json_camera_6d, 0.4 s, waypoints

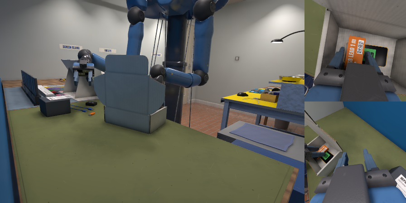R -318 -89 746, 23 71 -66, -95 3 -30, 49. L -35 68 729, -28 93 -23, -88 -15 44, 65. Base. Camera 272, 4 -97 -23
{"right": {"position": [-0.318, -0.089, 0.746], "rotation": [0.194, -0.700, -0.687, -0.954, 0.027, -0.297], "gripper": 0.049}, "left": {"position": [-0.035, 0.068, 0.729], "rotation": [-0.376, -0.328, -0.866, -0.885, -0.150, 0.441], "gripper": 0.065}, "base": [0.000, 0.000, 0.000]}

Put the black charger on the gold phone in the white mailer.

{"right": {"position": [-0.344, -0.088, 0.771], "rotation": [0.143, -0.600, -0.787, -0.978, 0.038, -0.207], "gripper": 0.049}, "left": {"position": [-0.026, 0.017, 0.715], "rotation": [-0.380, -0.337, -0.862, -0.880, -0.155, 0.448], "gripper": 0.065}, "base": [0.000, 0.000, 0.000]}
